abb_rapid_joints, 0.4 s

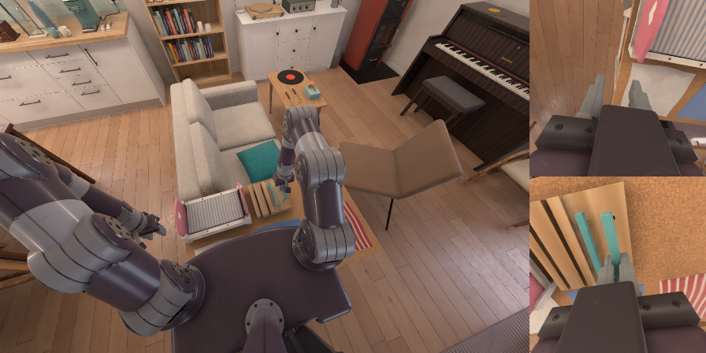R joints 9 55 26 93 4 6 -13, 409 -242 102, -1 1 -100, 1 -100 -1, 11. L joints 29 35 9 132 5 4 -34, 301 323 235, -1 -1 -100, 0 -100 1, 39. Torso joints 846. Base. Camera 8 -20 947, 50 -16 -85, -30 -95 0
T_ROB_R: MoveAbsJ [9.1,54.7,26.1,93.3,3.9,6.4,-13.2], vmax, fine, tool0;
T_ROB_R: g_MoveTo 10.9;
T_ROB_L: MoveAbsJ [29.4,35.3,9.3,132.5,4.7,3.6,-34.2], vmax, fine, tool0;
T_ROB_L: g_MoveTo 39.1;
Set_torso [846.4];
Set_base [0.0,0.0,0.0];

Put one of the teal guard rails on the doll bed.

T_ROB_R: MoveAbsJ [7.3,44.1,25.4,100.7,1.7,10.1,-18.5], vmax, fine, tool0;
T_ROB_R: g_MoveTo 0.0;
T_ROB_L: MoveAbsJ [29.5,35.3,9.3,132.5,4.6,3.6,-34.1], vmax, fine, tool0;
Set_base [0.0,0.2,0.0];
